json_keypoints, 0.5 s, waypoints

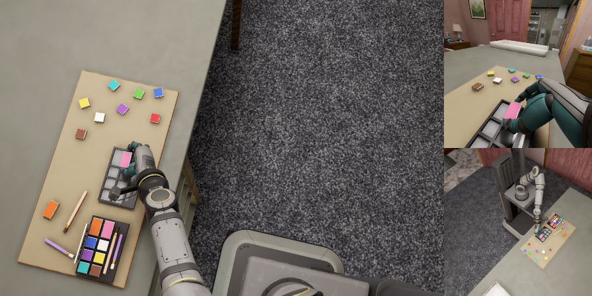R 500 -246 40, 63 1 -78, 2 -100 0, 22, tips 13 15 104, 13 62 105, 5 38 55. Base. Camera 241 -71 1048, 5 -24 -97, -97 -22 1
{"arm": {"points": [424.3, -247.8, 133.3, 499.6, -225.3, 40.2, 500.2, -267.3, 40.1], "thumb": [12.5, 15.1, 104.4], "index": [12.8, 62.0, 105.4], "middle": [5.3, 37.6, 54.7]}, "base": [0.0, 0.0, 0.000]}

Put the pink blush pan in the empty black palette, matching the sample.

{"arm": {"points": [420.7, -248.7, 129.3, 497.0, -235.5, 36.6, 496.9, -262.4, 36.6], "thumb": [12.7, 21.7, 103.6], "index": [13.4, 55.3, 104.5], "middle": [5.3, 37.6, 54.6]}, "base": [-0.1, 0.2, 0.001]}
